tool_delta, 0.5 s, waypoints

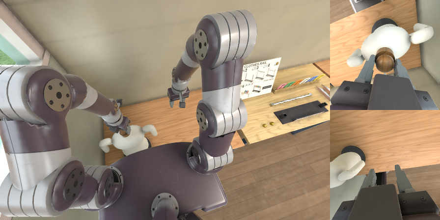R 63 604 387, -1 100 3, 96 0 28, 48. L -213 637 247, 0 100 1, -97 0 24, 48. Base. Camera 1047, 0 87 50, 100 0 0

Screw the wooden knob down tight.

R500500500500500500500 L500500500500500513487 B500500500
